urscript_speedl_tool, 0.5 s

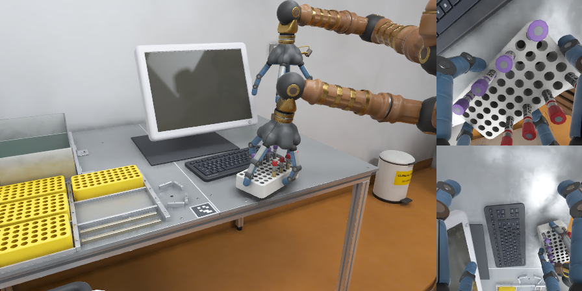R 246 251 1208, 0 100 0, -31 0 -95, 195, tips 0 -110 179, 109 0 179, 0 109 179, -109 0 179. L 168 448 939, -13 99 11, 70 2 71, 195, tips 0 109 177, 63 0 178, -1 -117 175, -62 0 178. Camera 504, 0 36 93, 100 0 0

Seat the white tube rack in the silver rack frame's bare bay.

speedl(in_tool([-0.001, 0.000, 0.001, 0.00, 0.00, 0.00]), a=5) # right
rq_move(0) # right
set_thumb([0.000, 0.000, 0.000]) # right
set_index([0.000, 0.000, 0.000]) # right
set_middle([0.000, 0.000, 0.000]) # right
set_ring([0.000, 0.000, 0.000]) # right
speedl(in_tool([0.096, -0.147, -0.053, -0.02, 0.00, 0.11]), a=5) # left
rq_move(6) # left
set_thumb([0.000, 0.002, -0.002]) # left
set_index([0.002, -0.005, 0.000]) # left
set_middle([0.002, 0.003, 0.000]) # left
set_ring([0.002, -0.005, -0.002]) # left
